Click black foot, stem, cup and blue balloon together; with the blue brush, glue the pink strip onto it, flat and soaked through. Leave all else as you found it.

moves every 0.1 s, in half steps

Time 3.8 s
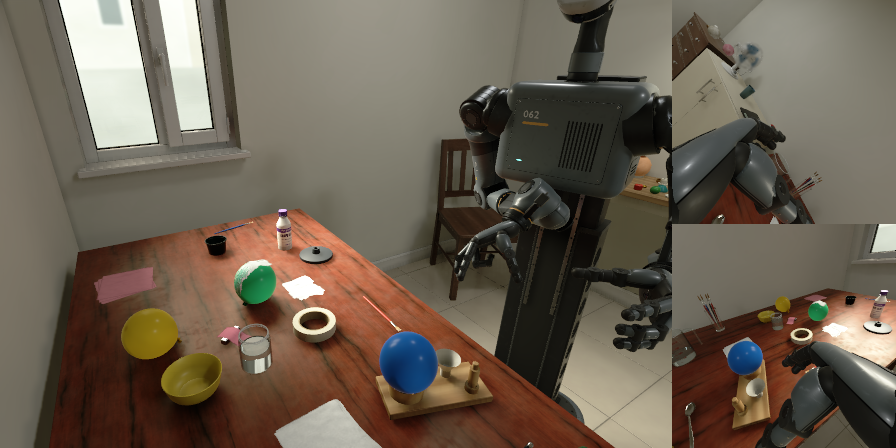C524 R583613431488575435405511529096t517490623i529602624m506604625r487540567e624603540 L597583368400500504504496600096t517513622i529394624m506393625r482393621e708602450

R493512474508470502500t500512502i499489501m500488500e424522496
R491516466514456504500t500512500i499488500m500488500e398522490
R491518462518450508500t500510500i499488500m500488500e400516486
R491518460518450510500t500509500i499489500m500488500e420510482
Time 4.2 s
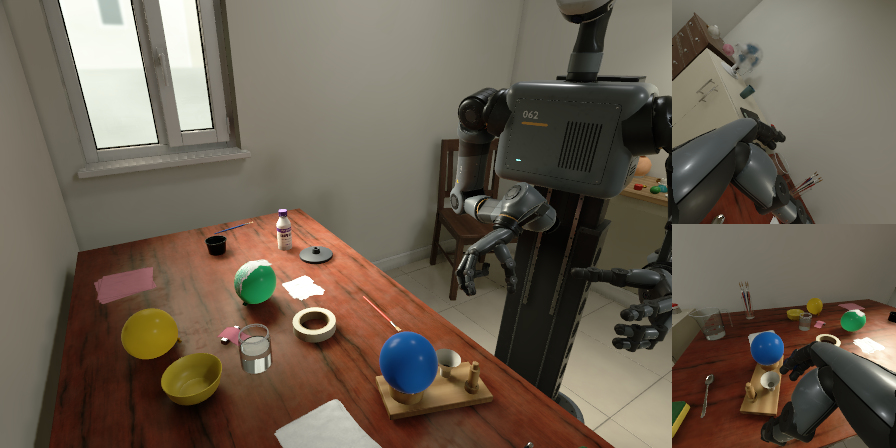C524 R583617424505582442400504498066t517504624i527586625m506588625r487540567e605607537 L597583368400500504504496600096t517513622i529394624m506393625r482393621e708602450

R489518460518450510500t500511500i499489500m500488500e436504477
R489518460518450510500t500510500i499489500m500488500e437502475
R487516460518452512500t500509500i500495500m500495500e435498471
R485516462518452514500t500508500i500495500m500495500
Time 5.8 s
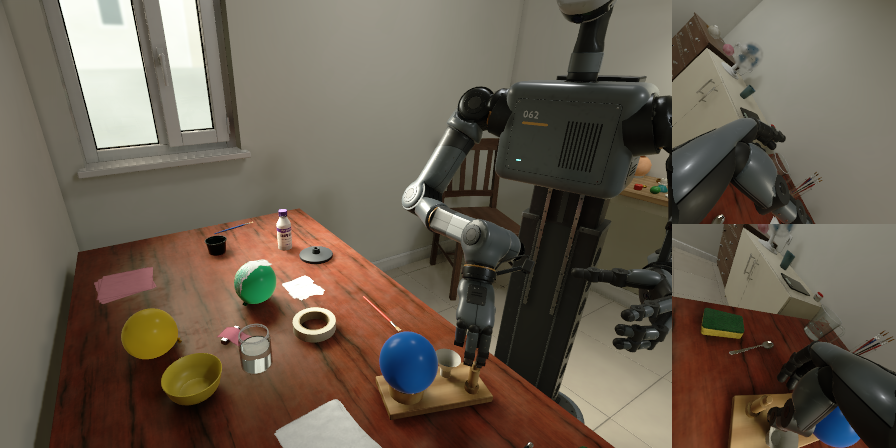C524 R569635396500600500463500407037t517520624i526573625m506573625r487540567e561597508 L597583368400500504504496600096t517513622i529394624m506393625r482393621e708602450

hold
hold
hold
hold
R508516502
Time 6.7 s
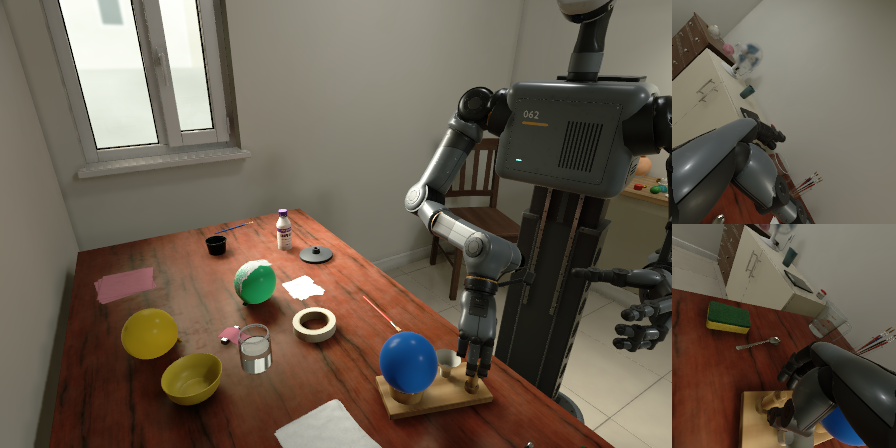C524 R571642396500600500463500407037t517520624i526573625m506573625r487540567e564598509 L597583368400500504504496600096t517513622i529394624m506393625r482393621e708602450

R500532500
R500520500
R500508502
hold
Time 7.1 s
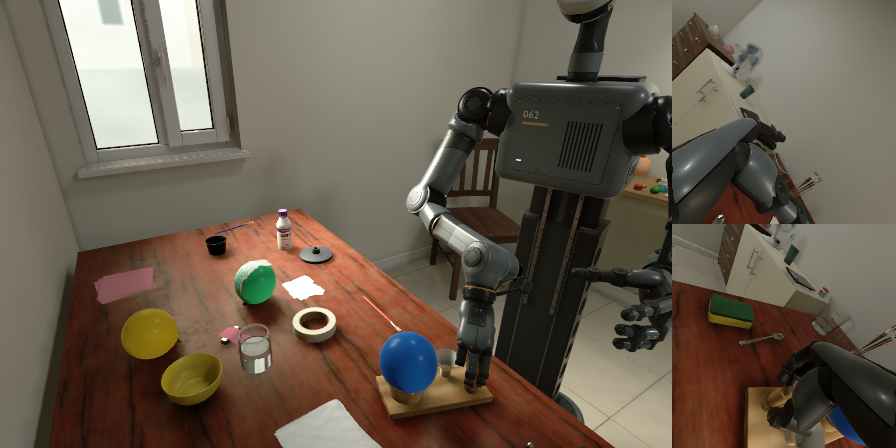C524 R571647396500600500463500407037t517520624i526573625m506573625r487540567e565599509 L597583368400500504504496600096t517513622i529394624m506393625r482393621e708602450

hold
Rt500503500i500497500m500497500
Rt500506500i500495500m500495500
Rm500495500
Rt500505500i500495500m500495500
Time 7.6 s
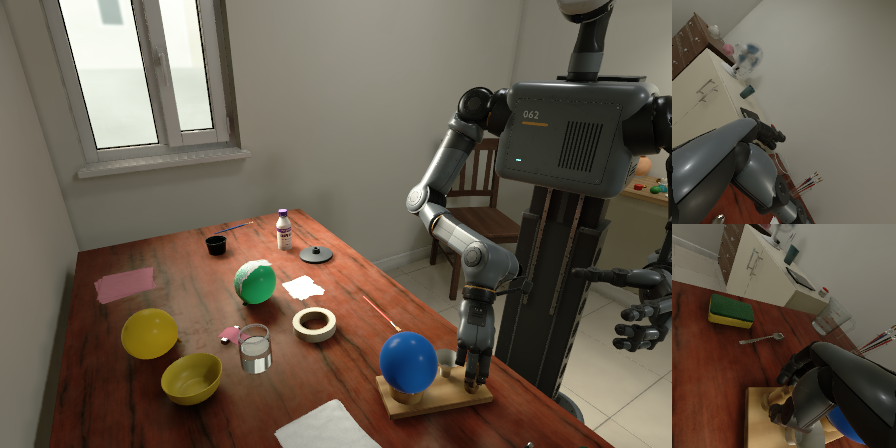C524 R571647396500600500463500407027t517525624i526569625m506569625r487540567e565599509 L597583368400500504504496600096t517513622i529394624m506393625r482393621e708602450

Rt500504500i500495500m500495500
Rt500504500i500495500m500495500
Rt500504500i500495500m500495500
Rt500504500i500495500m500495500
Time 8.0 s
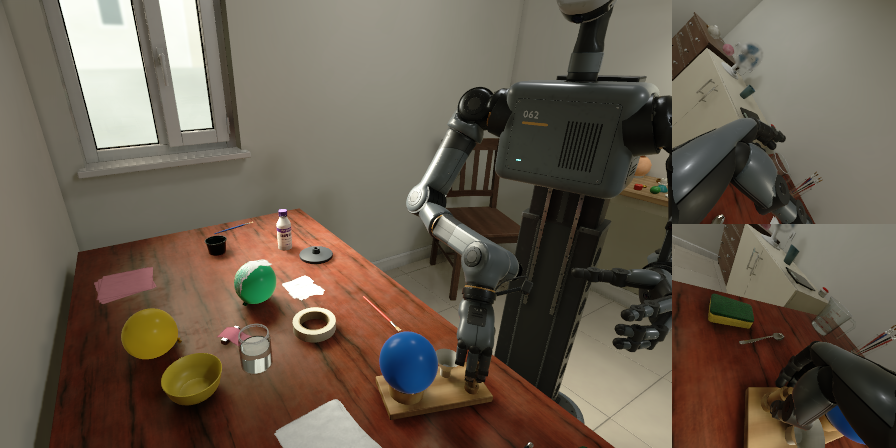C524 R571647396500600500463500407016t517530624i525563625m506563625r487540567e565599509 L597583368400500504504496600096t517513622i529394624m506393625r482393621e708602450

Rt500504500i500495500m500495500
Rt500499500i499494500m500495500
Rt500506499i500497499m500497499
R500500500t501518494i499493497m500493496r500500498
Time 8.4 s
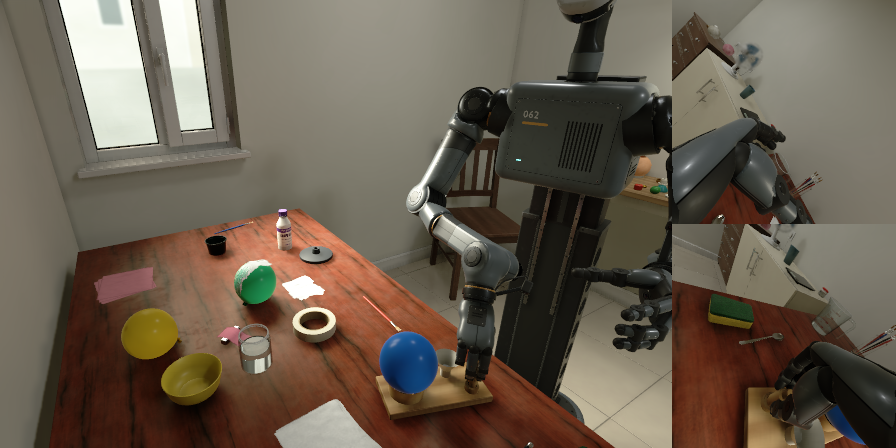C524 R571647396500600500463500407013t517530624i525559625m506559625r487540567e565599509 L597583368400500504504496600096t517513622i529394624m506393625r482393621e708602450

Rt503530488i499489495m500489494r500500497
Rt504531487i499486495m500487493
Ri499485494m500485492r500500497
Rm500484492r500500497
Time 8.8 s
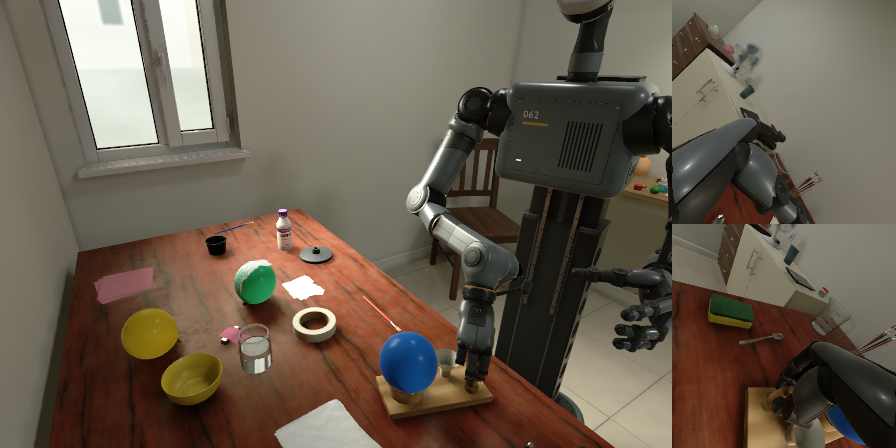C524 R571647396500600500463500407010t517534623i525560625m506560625r487540563e565599509 L597583368400500504504496600096t517513622i529394624m506393625r482393621e708602450

hold
Rr500500497
hold
R500498500
R500488500r500501498
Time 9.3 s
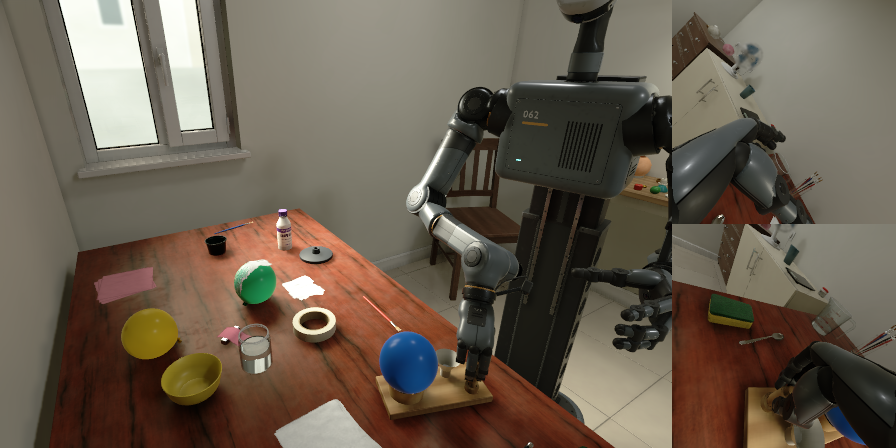C524 R571646396500600500463500407010t517534623i525559624m506560625r487540559e565599509 L597583368400500504504496600096t517513622i529394624m506393625r482393621e708602450

R500472500
R500456502500502500500e486492498
R496442504500506498500r500501498
R488434512502516494500
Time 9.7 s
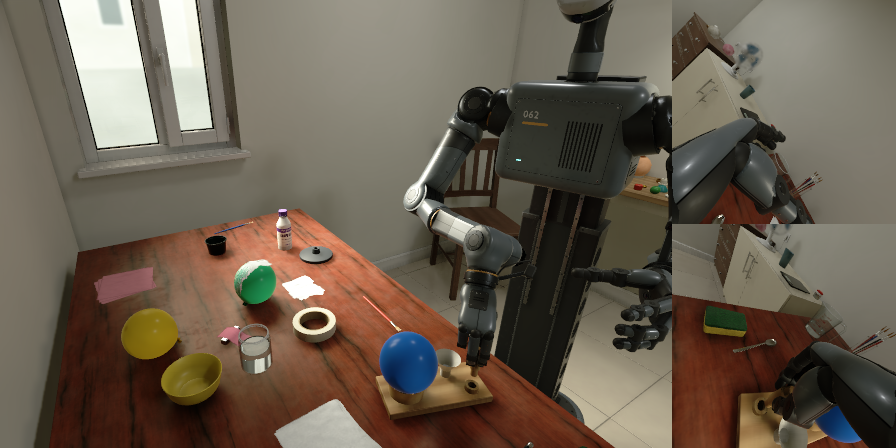C524 R571636397502600500459500409010t517534623i525559624m506560625r487542557e563598509 L597583368400500504504496600096t517513622i529394624m506393625r482393621e708602450

R481436524502526490500
R467450543502530488500
R453464559502530490500
R444480575502526492500
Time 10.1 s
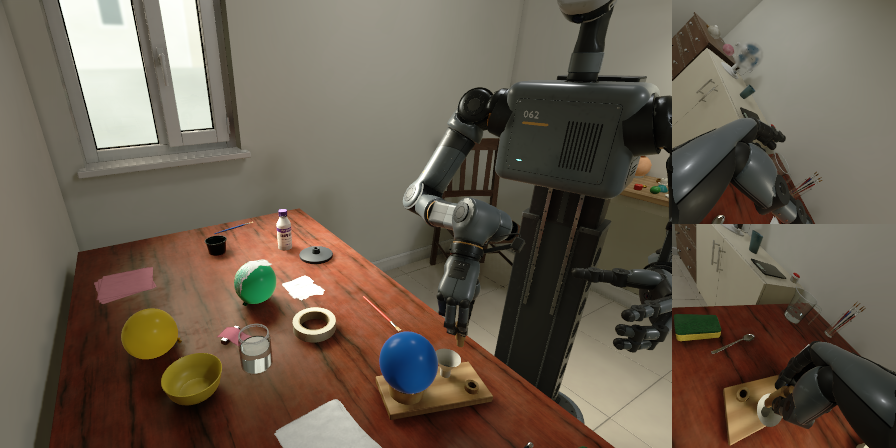C524 R563626408510600499441505420010t517534623i525559624m506560625r487542556e563599514 L597583368400500504504496600096t517513622i529394624m506393625r482393621e708602450

R438494585502522494500
R436500587502520494500
R436500587502520494500e498490578
R436500587502522496500e500486578
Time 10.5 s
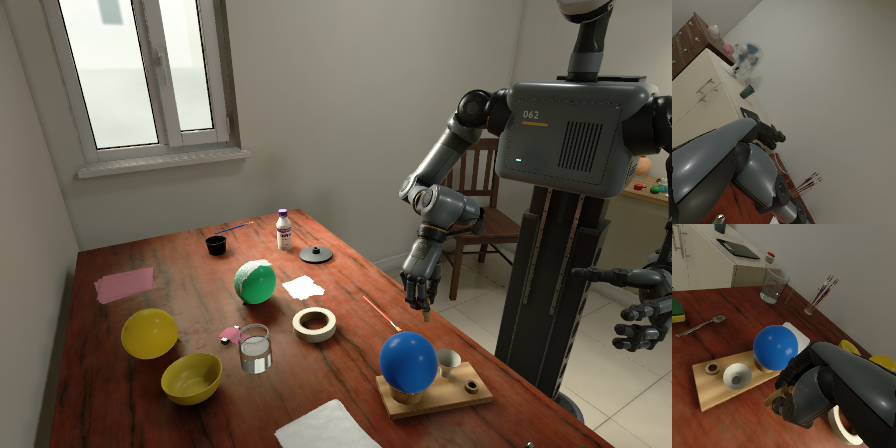C524 R548626427514599498429509430010t517534623i525559624m506560625r487542556e563598532 L597583368400500504504496600096t517513622i529394624m506393625r482393621e708602450

R438500587502524496500
R440500589504526494500
R442500591504528494500
R442500591504530496500
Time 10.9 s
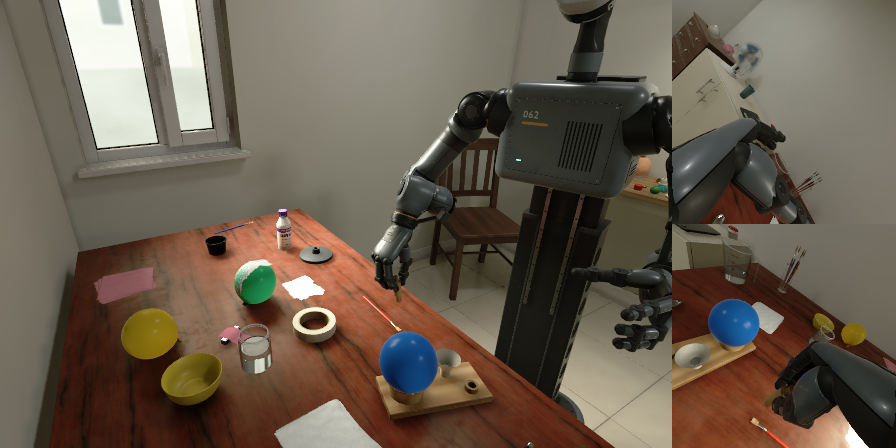C524 R535626447518598496417514446010t517534623i525559624m506560625r487542556e566595547 L597583368400500504504496600096t517513622i529394624m506393625r482393621e708602450

R442500591504530498500
R444500593504528498500
R446500593504528500500
R446498593504528500500e521478548
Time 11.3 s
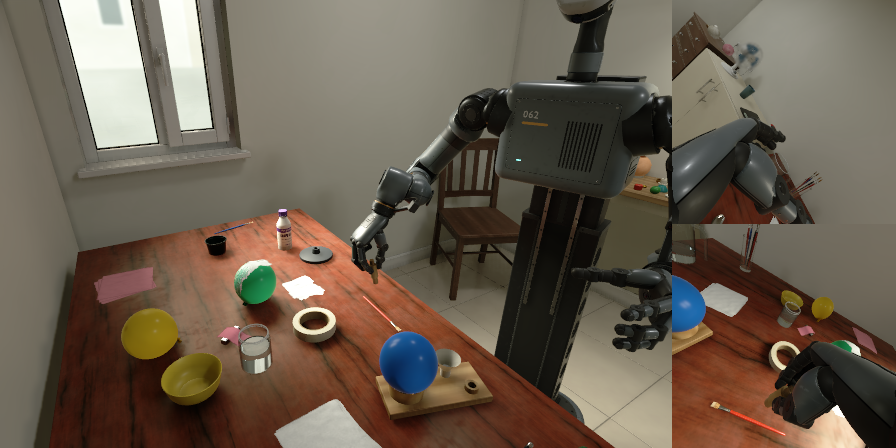C524 R522626467519598494407516466010t517534623i525559624m506560625r487542556e571591559 L597583368400500504504496600096t517513622i529394624m506393625r482393621e708602450

R448498593506528500500
R448500595506526502500
R448500595506526502500
R452502595506526504500
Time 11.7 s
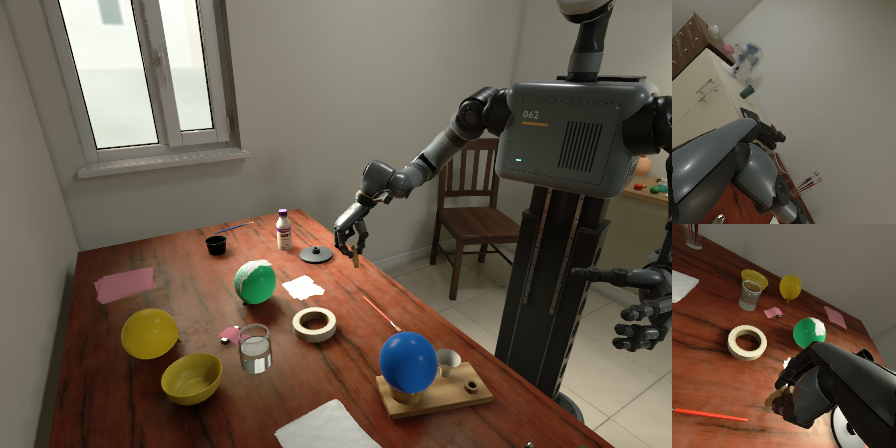C524 R511626488517598494402516486010t517534623i525559624m506560625r487542556e577587568 L597583368400500504504496600096t517513622i529394624m506393625r482393621e708602450

R452504595506526504500
R452506595506526504500e523484526
R452508595506524506500e520484524
R454510597506524508500e520488520
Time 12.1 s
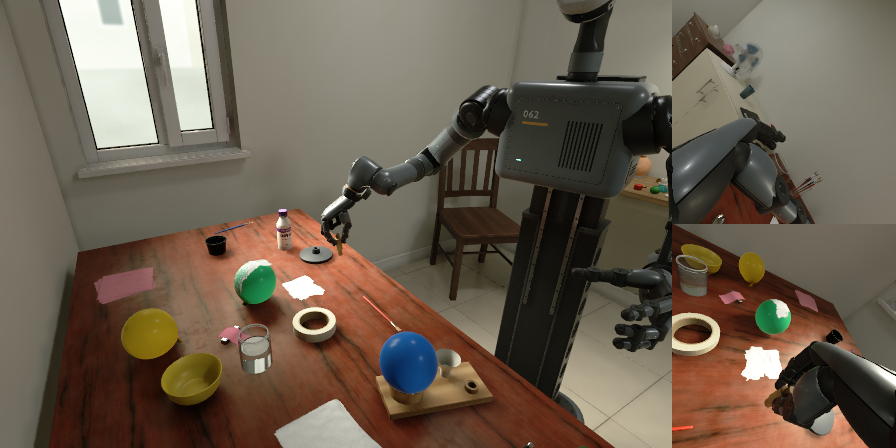C524 R500628509513599495401513506010t517534623i525559624m506560625r487542556e582584574 L597583368400500504504496600096t517513622i529394624m506393625r482393621e708602450

R456512597506524508500e520492516
R456514597506522508500e516492512
R456514595508522508500e512494508
R458514595508522508500e508496506
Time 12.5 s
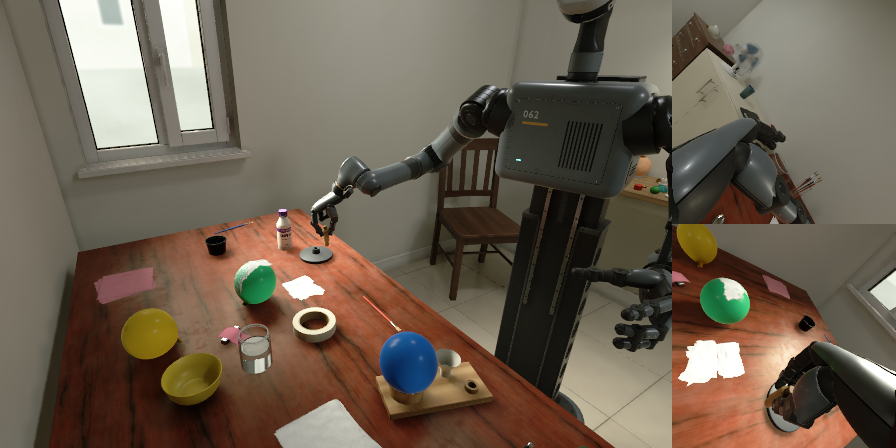C524 R490631530507600498403507523010t517534623i525559624m506560625r487542556e586582576 L597583368400500504504496600096t517513622i529394624m506393625r482393621e708602450

R458514595508522510500e508496506
R460518591508520510500
R468524579506516508500
R481528546504510506500
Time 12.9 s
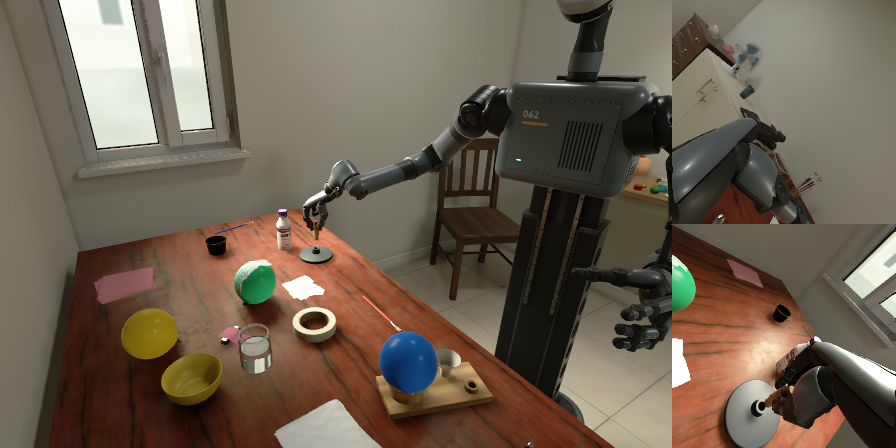C524 R482635549501600502407500536010t517534623i525559624m506560625r487542556e586582577 L597583368400500504504496600096t517513622i529394624m506393625r482393621e708602450

R494526514
R500516498
hold
hold
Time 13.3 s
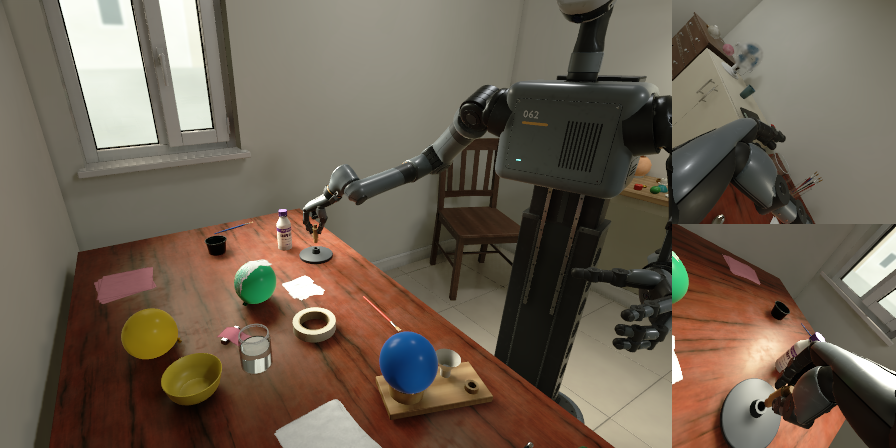C524 R481638549500600503407499537010t517534623i525559624m506560625r487542556e587583576 L597583368400500504504496600096t517513622i529394624m506393625r482393621e708602450

hold
hold
R500508498496500500500m500483491r500501500
R502514498t505527489
R502516498496500500500
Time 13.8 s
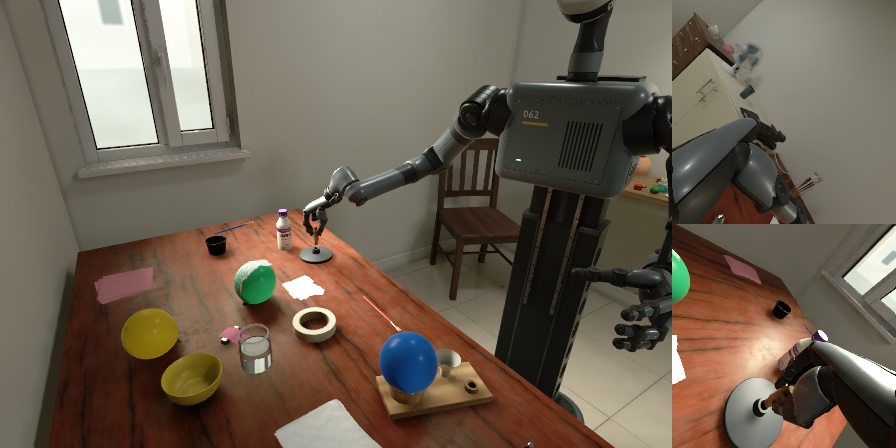C524 R481640549500600501407500537010t517533623i525559624m506560625r486543556e587584576 L597583368400500504504496600096t517513622i529394624m506393625r482393621e708602450

R500514498
R500512502
R500510502
R500510500t502521492i499488495m500487493
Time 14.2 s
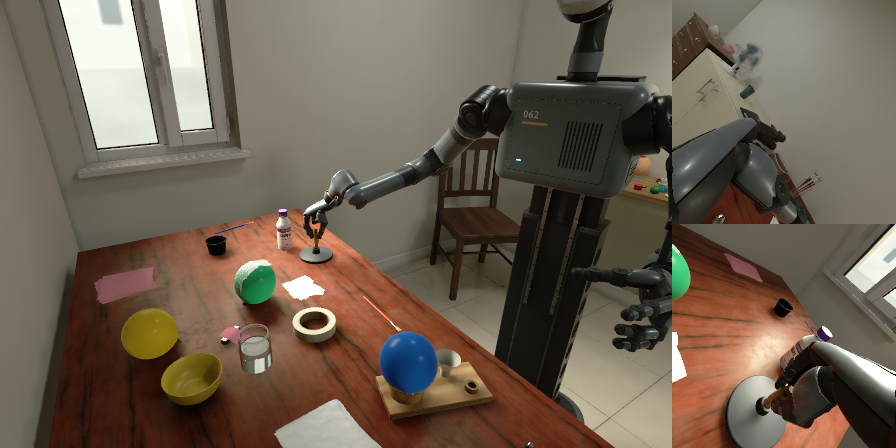C524 R481643549500600500407500537010t518533623i525559624m506560625r486543556e588585575 L597583368400500504504496600096t517513622i529394624m506393625r482393621e708602450

R500510500t502519493i499489496m500488494
R500508500
hold
Rt502522492i499488496m500487494
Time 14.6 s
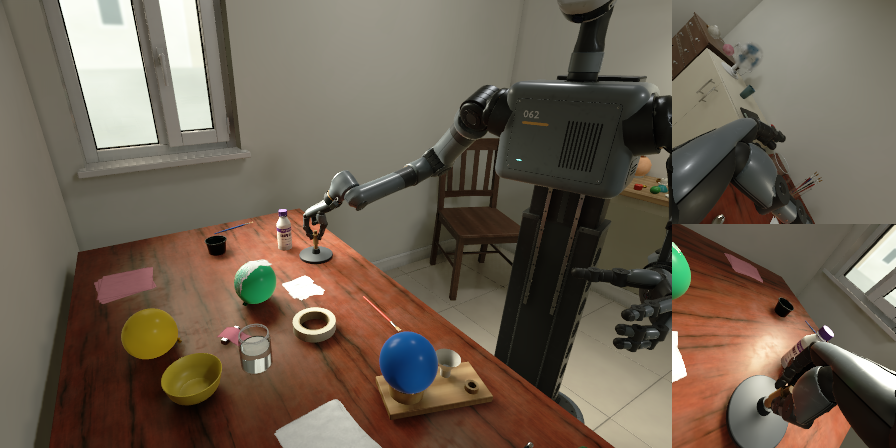C524 R481644549500600500407500537010t518533623i525560624m506560624r486543556e587585574 L597583368400500504504496600096t517513622i529394624m506393625r482393621e708602450

Rt503525491i499486495m500485493
Rt503528489i499485494m500484492
R502500502
R500498504i499485494
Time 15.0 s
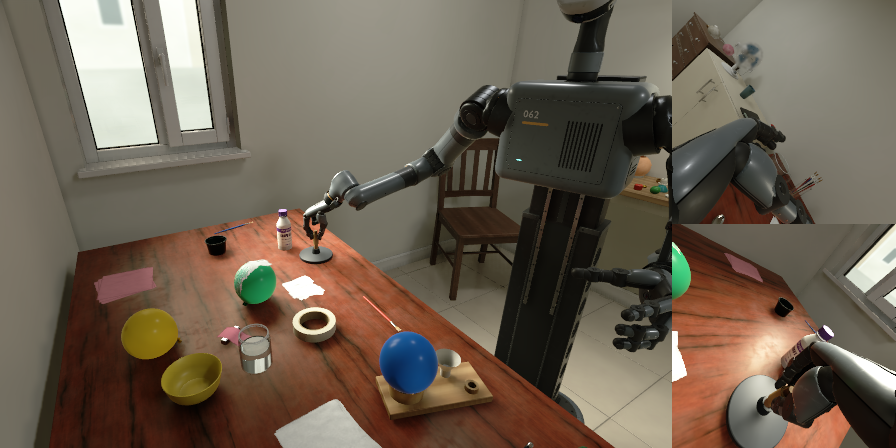C524 R481644549500600500407500537010t518533623i525559624m506560625r486543556e588585574 L597583368400500504504496600096t517513622i529394624m506393625r482393621e708602450

R498500504
R498504502
R500508500
R502510500
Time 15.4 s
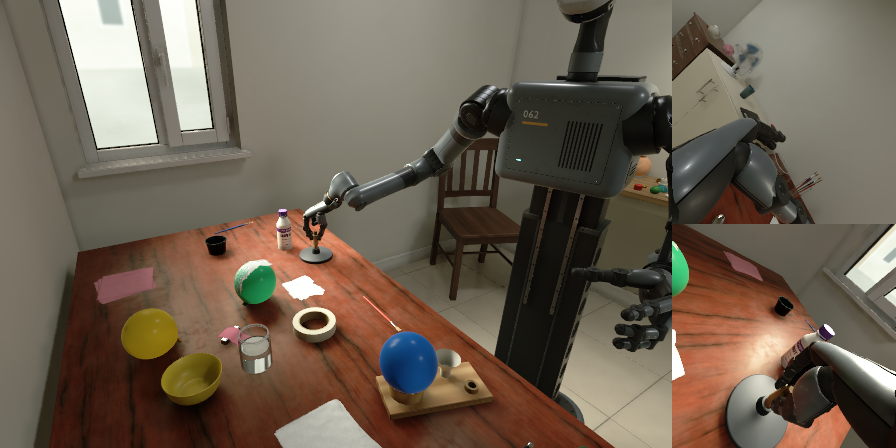C524 R481645549501600500407500537010t518533623i525559624m506560625r486543556e587585574 L597583368400500504504496600096t517513622i529394624m506393625r482393621e708602450

R500508500
hold
R500500500
hold
R500500500
R500508500
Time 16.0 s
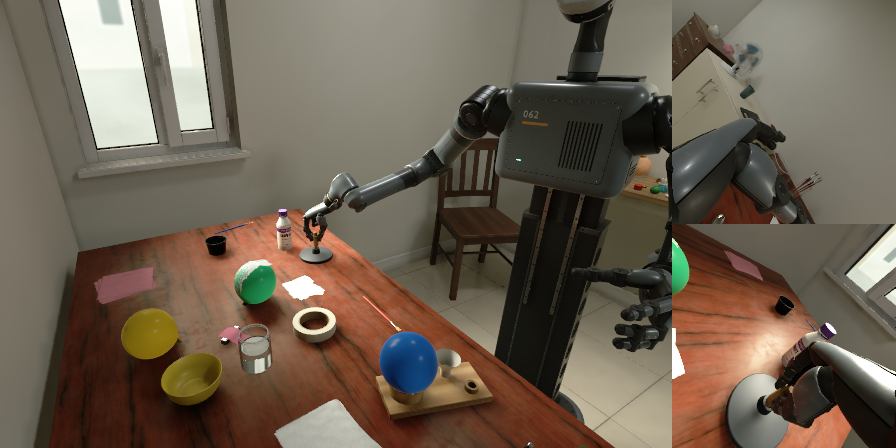C524 R481646549501600500407500537010t518533623i525559624m506560625r486543556e587586574 L597583368400500504504496600096t517513622i529394624m506393625r482393621e708602450

R500516500e498500500
R498520500
R498518502
R500522500
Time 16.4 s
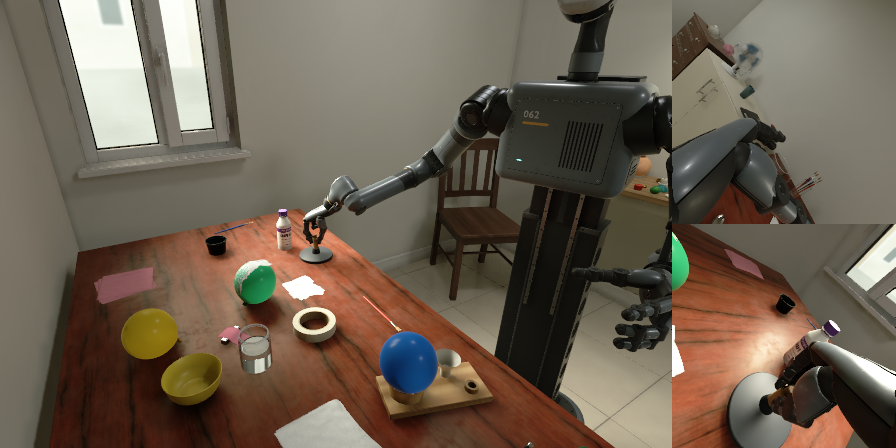C524 R481648549500600500407500537009t518533623i525559624m506559624r486543556e587586574 L597583368400500504504496600096t517513622i529394624m506393625r482393621e708602450

R498528500
R498530502
R498528502t503529487m500486493
hold
hold
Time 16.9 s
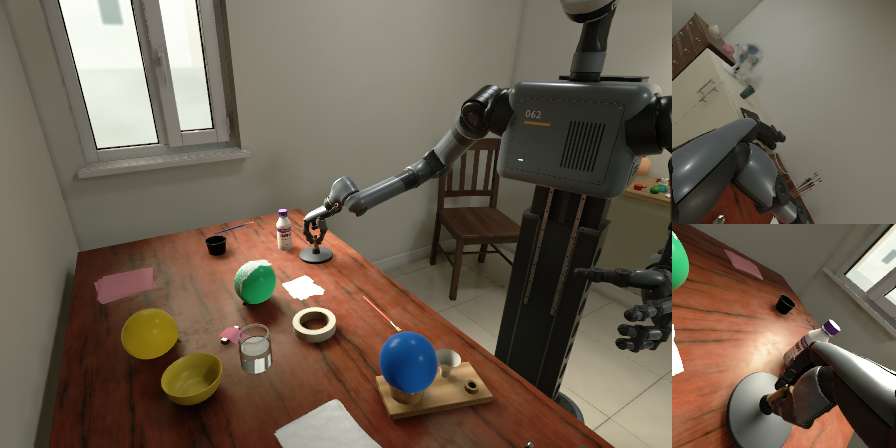C524 R481649549499600501407499537009t518532623i524558624m506559624r486543556e587586573 L598583368400500504504496600096t517513622i529394624m506393625r482393621e708602450

R500518500
R502508500
R502500500
R502494500
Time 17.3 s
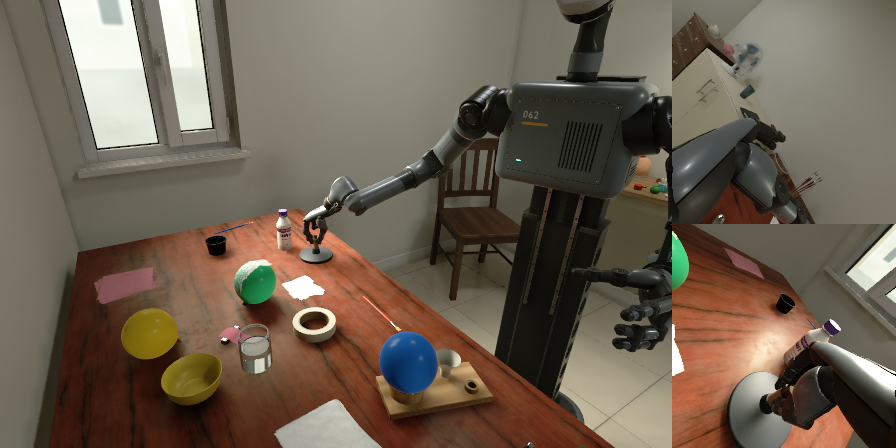C524 R481649549500600500407500537010t518533623i525558624m506559624r486543556e587586573 L597583368400500504504496600096t517513622i529394624m506393625r482393621e708602450

R502492498
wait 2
R502496498t501515495i499493497m500492496
Rt500499500i500499500m500499500
R502498498i500501500m500501500
R500496500t500498500i500501500m500502500
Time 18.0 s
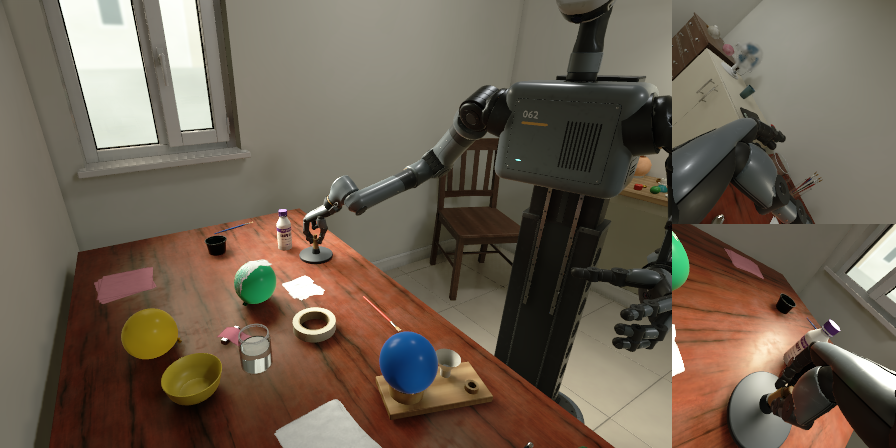C524 R481648549500600500407500537013t518531623i525560625m506561625r486543556e587586573 L597583368400500504504496600096t517513622i529394624m506393625r482393621e708602450

R500484500t500499500i500502500
R502470498t500498500i500502500m500502500
R504452494500498498500t500492500i501509500m500509499r500499504
R506442484498494498500t500487500i501514500m500516499r500499505e496478520
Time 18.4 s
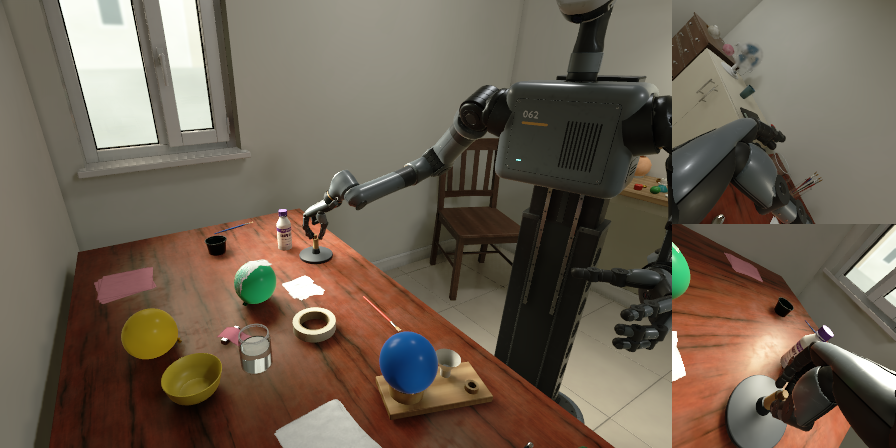C524 R481642549501600500407501536019t517528623i525564625m506565625r486543557e587584575 L597583368400500504504496600096t517513622i529394624m506393625r482393621e708602450

R515456458496482494500t499483500i502517500m500518499r500499505
R527478431494472488500t499482500i502518500m500517500r500499505
R530492417494466486500r500499505
R530496415492464486500t500493500r500499504
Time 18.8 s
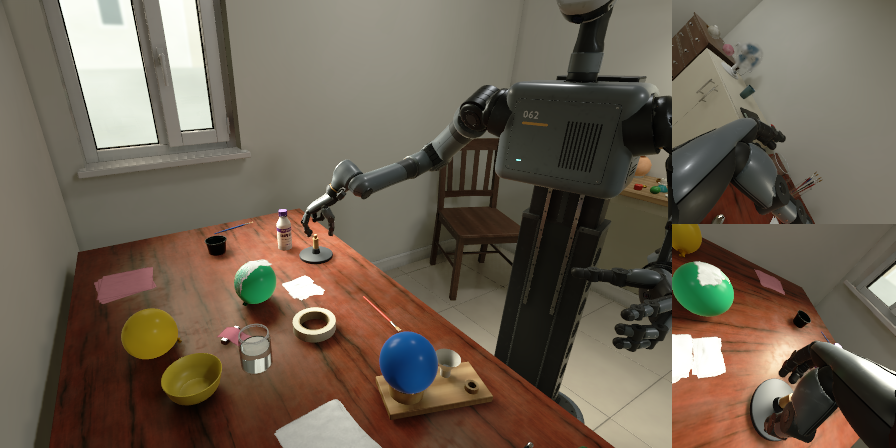C524 R487635536508600497402508518060t517509623i527585625m506585624r487541564e586581578 L597583368400500504504496600096t517513622i529394624m506393625r482393621e708602450

R532496415492464488500
R534496415492464490500e482488502
R534496417494464492500r500500501
R534494419494464492500
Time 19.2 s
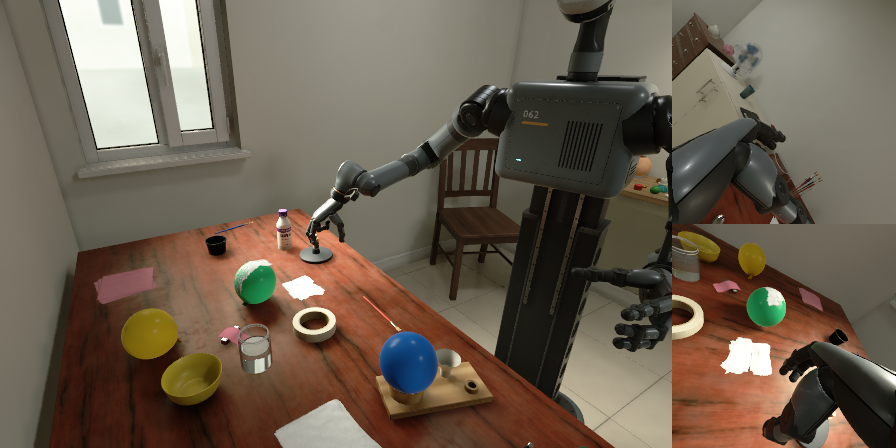C524 R494634517516599496402516490064t517506623i527587625m506587624r487541566e582579578 L597583368400500504504496600096t517513622i529394624m506393625r482393621e708602450

R534496419492464492500
R534496419492462494500
R536496419494464494500
R536498421494464496500
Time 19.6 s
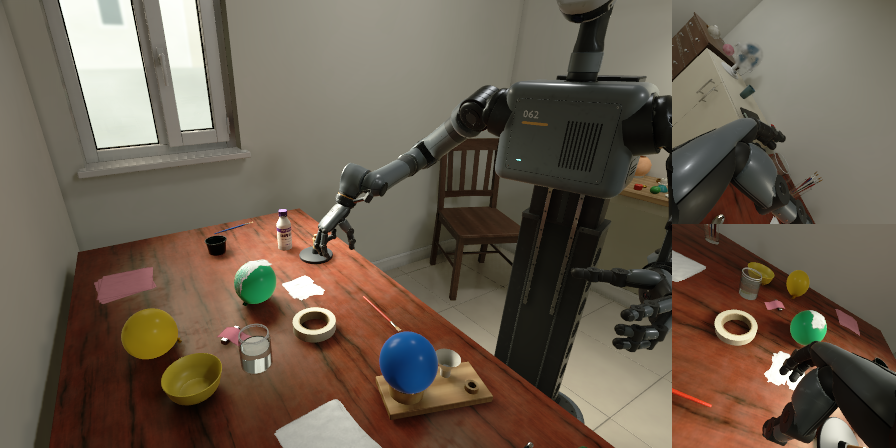C524 R502633499522597497409519463064t517506623i527587625m506587624r487541567e577579576 L597583368400500504504496600096t517513622i529394624m506393625r482393621e708602450

R536498421492462496500
R538498423492462496500
R538500425494464498500
R538502425494464500500
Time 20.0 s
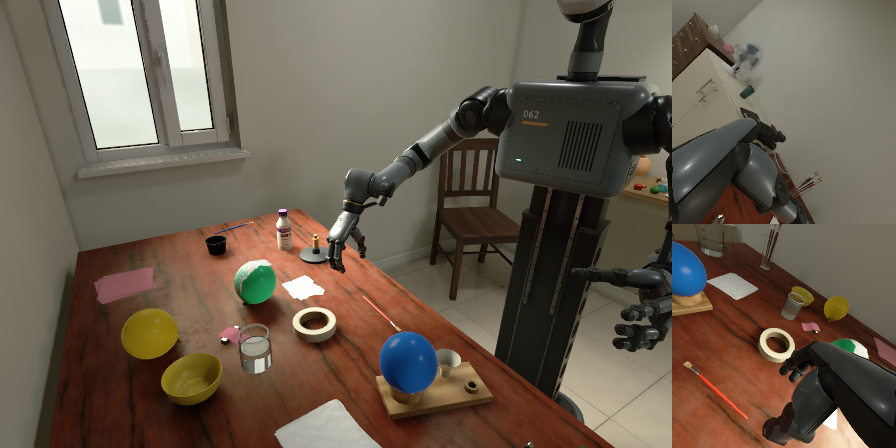C524 R511633482524597499424518438064t517506623i527587625m506587624r487541567e570579572 L597583368400500504504496600096t517513622i529394624m506393625r482393621e708602450

R540500425494462500500
R540500427494462500500
R540500427494464502500
R541500429494464502500
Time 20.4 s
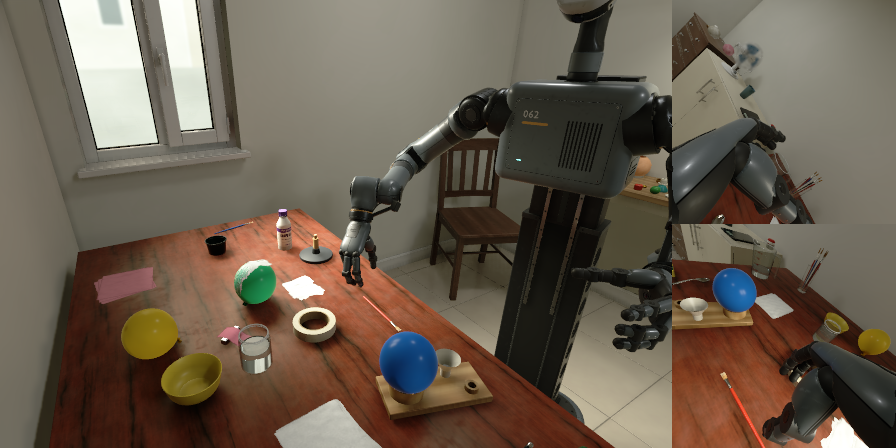C524 R520633466523597502445515418064t517506623i527587625m506587624r487541567e564581566 L597583368400500504504496600096t517513622i529394624m506393625r482393621e708602450

R543500429492462502500
R543500429492462502500
R543500431494464502500
R543500433494464504500
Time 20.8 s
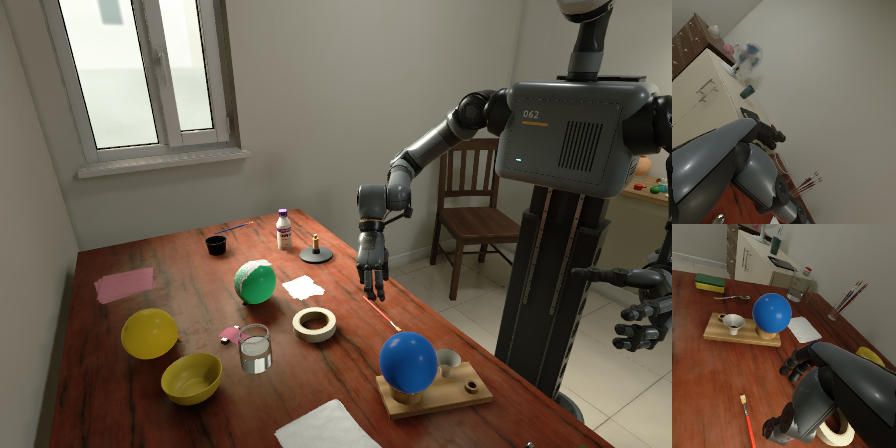C524 R529633451520598504470510405064t517506623i527587625m506587624r487541567e558584557 L597583368400500504504496600096t517513622i529394624m506393625r482393621e708602450

R543500435494464506500
R543500435494464506500
R543500435494464504500
R545500435494464504500
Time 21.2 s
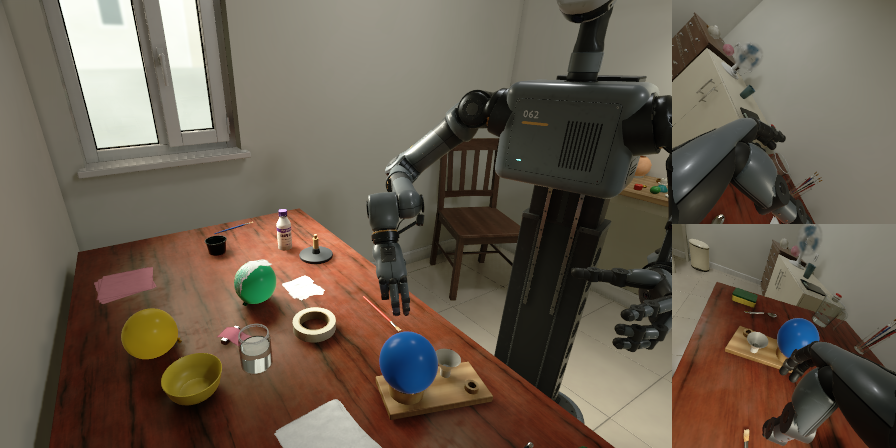C524 R539633437515599505497505400064t517506623i527587625m506587624r487541567e552586545 L597583368400500504504496600096t517513622i529394624m506393625r482393621e708602450

R543500437494464506500
R543500437492462508500
R545500439492462508500
R545500439494464506500
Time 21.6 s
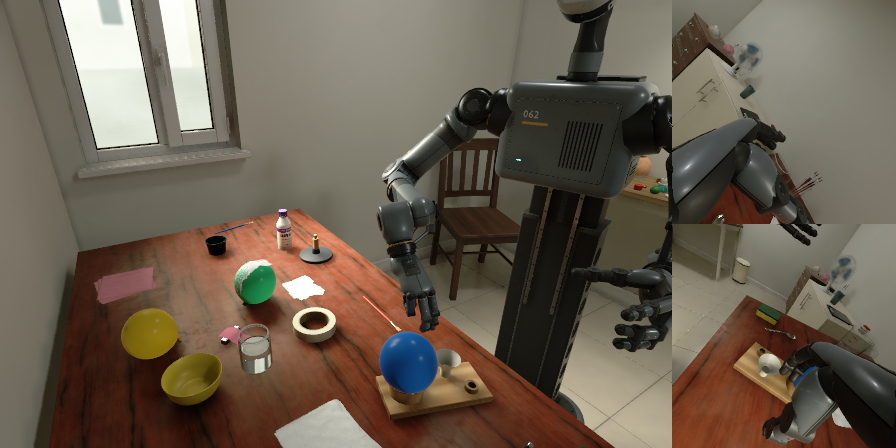C524 R549634423508600503526501403064t517506623i527587625m506587624r487541567e549587532 L597583368400500504504496600096t517513622i529394624m506393625r482393621e708602450

R543498441496464506500
R543500443494464508500
R539510447494468508500
R533522455496474506500
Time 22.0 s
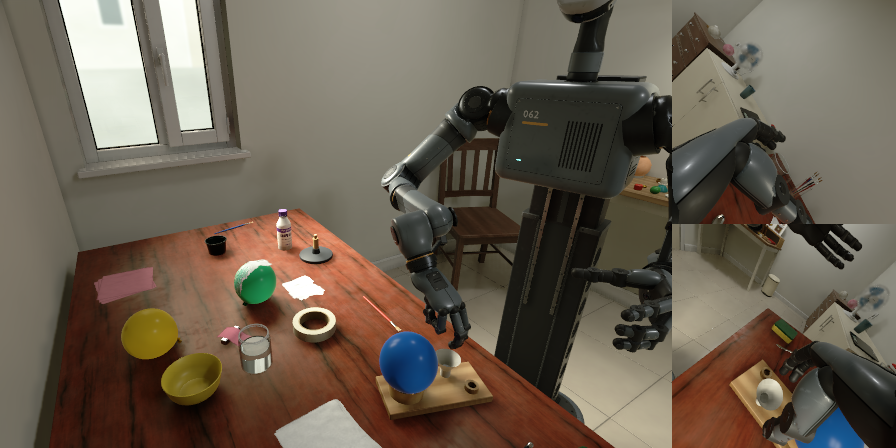C524 R558634410501600501550500414064t517506623i527587625m506587624r487541567e547587518 L597583368400500504504496600096t517513622i529394624m506393625r482393621e708602450

R519530474496484502500
R506530492
R500520502500500500500
hold
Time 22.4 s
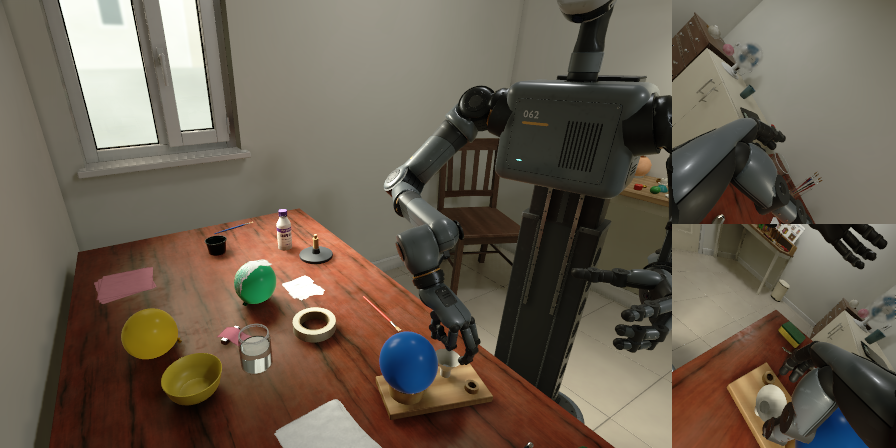C524 R560640407500600500557500418064t517506623i527587625m506587624r487541567e548588514 L597583368400500504504496600096t517513622i529394624m506393625r482393621e708602450

hold
hold
hold
hold
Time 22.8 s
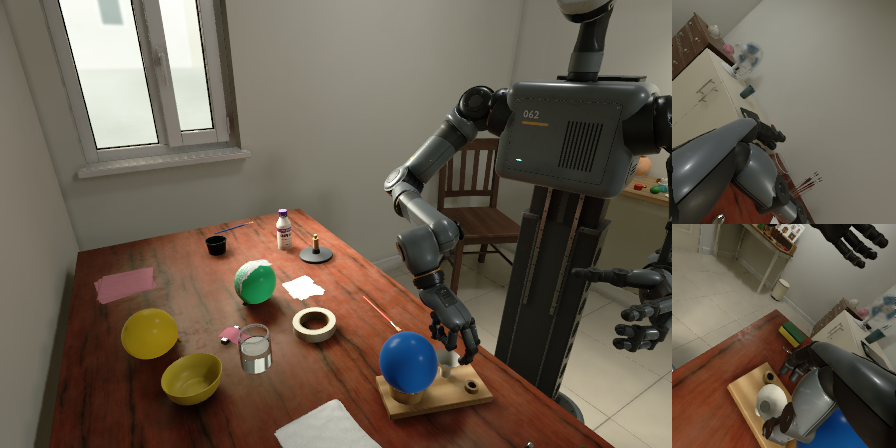C524 R560640407500600500556500417064t517506623i527587625m506587624r487541567e548588514 L597583368400500504504496600096t517513622i529394624m506393625r482393621e708602450

R498516502
R496534502
R498538500
R498532500
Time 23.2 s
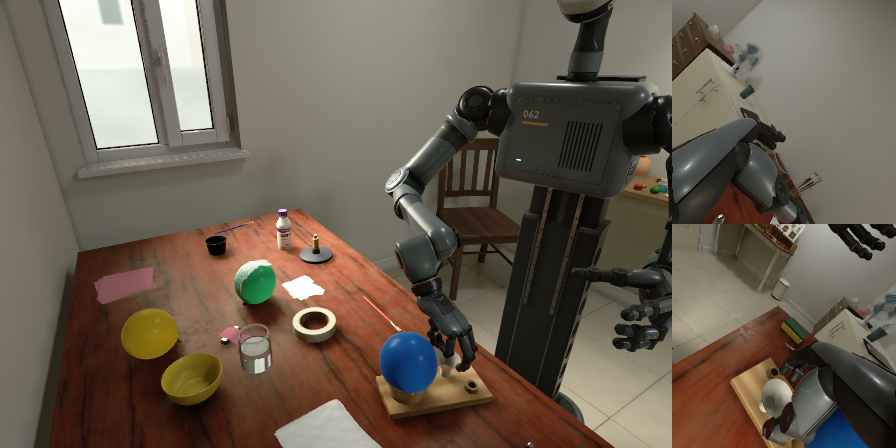C524 R560646407500600500556500417064t517506623i527587625m506587624r487541567e550589514 L597583368400500504504496600096t517513622i529394624m506393625r482393621e708602450

R500520502
hold
hold
hold
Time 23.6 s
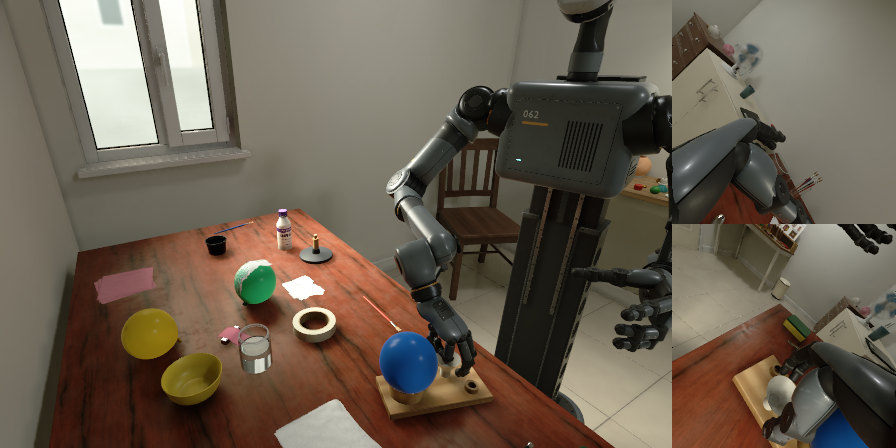C524 R560648407500600500556500417064t517506623i527587625m506587624r487541567e550590514 L597583368400500504504496600096t517513622i529394624m506393625r482393621e708602450

Rt500506500i500495500m500495500
hold
Rt500506500i500495500m500495500
Rt500505500i500495500m500495500
